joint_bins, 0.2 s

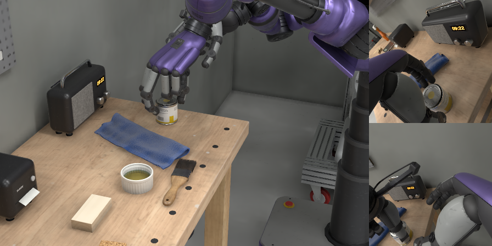R joints 57 13 -64 124 19 -76 110, 626 215 156, 6 81 -58, 100 -7 0, 105, tips 26 17 218, 41 147 220, 11 148 219, -17 71 116, -37 68 104. L joints -49 141 47 128 77 -89 143, 636 394 69, 1 2 -100, -49 -87 -3, 90, tips 26 -24 218, 42 -140 219, 11 -140 219, -17 -71 116, -38 -69 103. Torso joints 415. Camera -31 2022 940, 31 -82 -48, -94 -35 0

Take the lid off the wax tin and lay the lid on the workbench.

128 128 128 128 128 128 128 159 128 128 128 128 128 128 128 128 128 128 128 128 128 128 128 133 127 130 128 133 127 124 137 128 128 128 128 128 128 128 128 128 128 128 128 128 128 129 128
